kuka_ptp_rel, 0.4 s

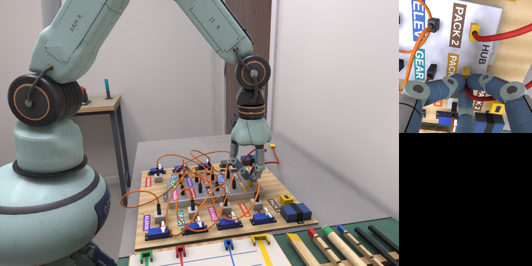R joints 13 25 109 3 37 5, 440 -109 60, 1 -1 -100, 93 -36 1, 2, tips 0 -9 146, 8 6 146, -7 5 145. Torso joints 270. Base. Camera 227 -671 367, 15 94 -31, 99 -17 -4

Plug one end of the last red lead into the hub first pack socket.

PTP_REL {A1 -0.09, A2 -0.65, A3 0.13, A4 -0.07, A5 0.50, A6 0.16}
GRIP(0.6)
SET_thumb({thumb_x 0.0, thumb_y 3.7, thumb_z 0.8})
SET_index({index_x -2.9, index_y -4.5, index_z -0.8})
SET_middle({middle_x 1.0, middle_y -0.8, middle_z 2.4})
